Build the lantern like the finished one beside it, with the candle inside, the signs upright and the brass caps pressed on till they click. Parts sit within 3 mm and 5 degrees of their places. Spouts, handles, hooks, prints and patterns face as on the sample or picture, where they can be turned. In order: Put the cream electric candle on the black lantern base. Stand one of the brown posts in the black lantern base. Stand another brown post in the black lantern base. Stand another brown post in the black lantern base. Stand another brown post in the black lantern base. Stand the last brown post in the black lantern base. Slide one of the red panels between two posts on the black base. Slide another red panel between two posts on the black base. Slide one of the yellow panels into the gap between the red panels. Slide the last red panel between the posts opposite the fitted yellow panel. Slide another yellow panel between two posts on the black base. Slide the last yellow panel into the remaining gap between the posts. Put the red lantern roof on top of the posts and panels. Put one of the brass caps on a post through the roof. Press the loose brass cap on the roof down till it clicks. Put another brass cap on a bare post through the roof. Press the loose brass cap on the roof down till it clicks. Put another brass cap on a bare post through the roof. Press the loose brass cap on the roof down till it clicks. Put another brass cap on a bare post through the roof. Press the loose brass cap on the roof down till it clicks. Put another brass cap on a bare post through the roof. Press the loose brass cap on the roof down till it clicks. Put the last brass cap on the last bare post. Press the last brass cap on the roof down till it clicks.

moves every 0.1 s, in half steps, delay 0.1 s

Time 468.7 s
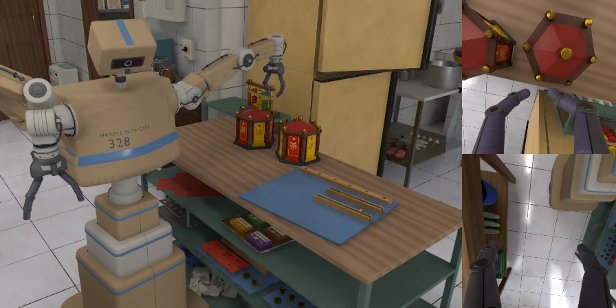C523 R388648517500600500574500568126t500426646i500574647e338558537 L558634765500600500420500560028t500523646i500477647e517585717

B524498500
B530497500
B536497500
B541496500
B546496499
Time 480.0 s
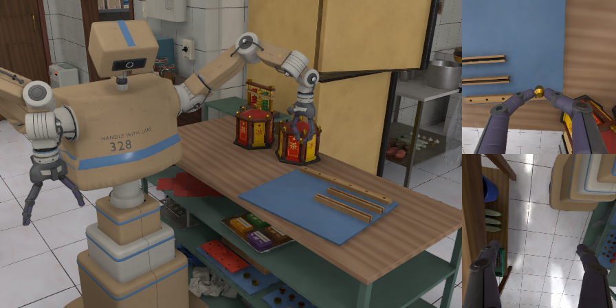C523 R389648512500600500574500568126t500426646i500574647e341558530 L572646645500600500432500574012t500515645i500487645e524567671

B480501500
hold
hold
hold
hold
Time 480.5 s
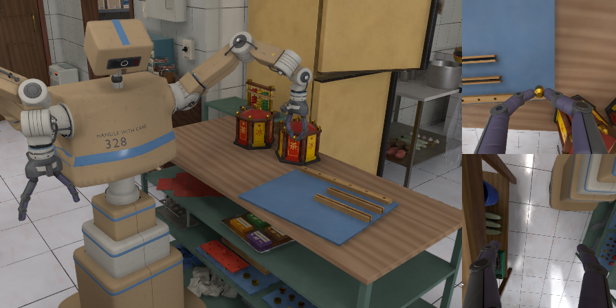C523 R385648516500600500574500568126t500426646i500574647e335558536 L569646650500600500432500574012t500515645i500487645e519567677

hold
hold
hold
hold
L496496517500504500500
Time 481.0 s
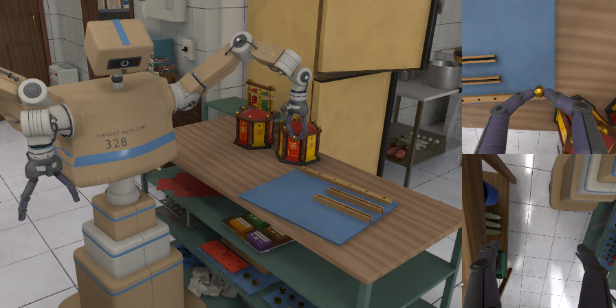C523 R385648516500600500574500568126t500426646i500574647e335558537 L568646650500600500432500574012t500515645i500487645e519567678

L492496538500510500500
L487498566500518500500
L485498591500524500500
L483498604500528500500
L483498609500530500500
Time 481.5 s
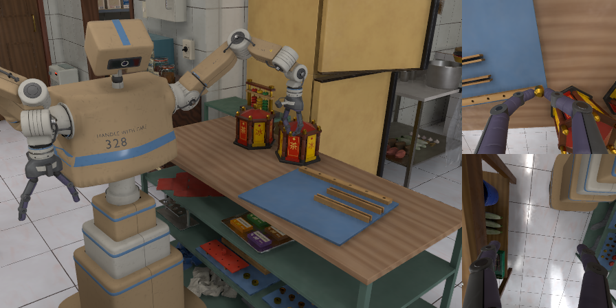C523 R385648516500600500574500568126t500426646i500574647e335558537 L566646666500600500444500583012t500515645i500487645e516566688

L483496609502530501500
L484496607503528499500
L482496606503528499500
L482496606503528499500
L481496608502530501500
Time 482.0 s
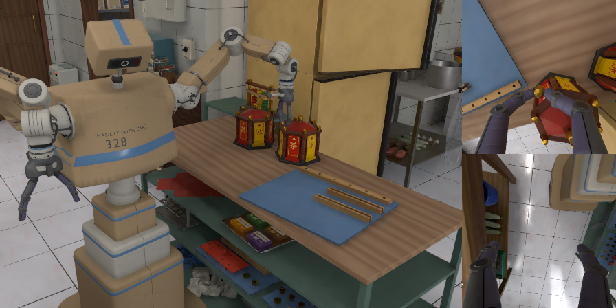C523 R385648516500600500574500568126t500426646i500574647e335558536 L562646695500600499469501595012t500515645i500487645e508566706

L481496608502530501500
L484496607503528499500
L484494607503528499500
L483494609503530499500
L484494607501528498500
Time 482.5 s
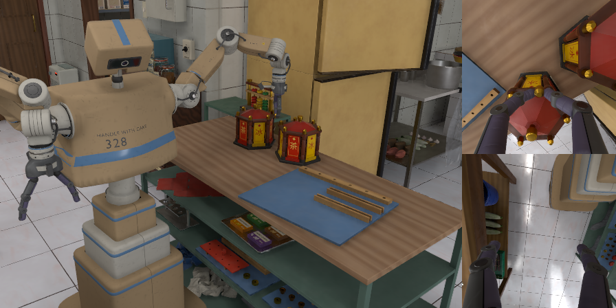C523 R385648516500600500574500568126t500426646i500574647e335558536 L557646724500600499496501600012t500515645i500487645e502567714

L483496609501528498500
L484496607503530499500
L483496604503530499500
L483496604503528499500
L483496609503528499500
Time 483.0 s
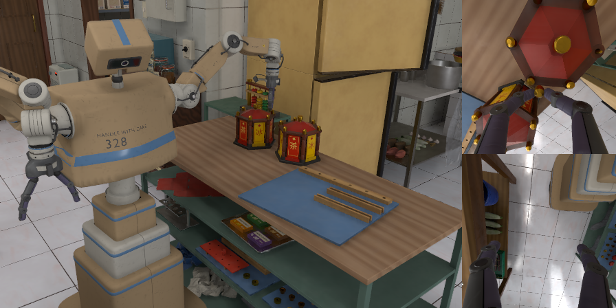C523 R385648516500600500574500568126t500426646i500574647e335558536 L553646753500600499523501597012t500515645i500487645e504571716

L485498605501528498500
L484504600501528498500
L486510582503522499500t500494498i500511496
L491518549503514499500
L496522521
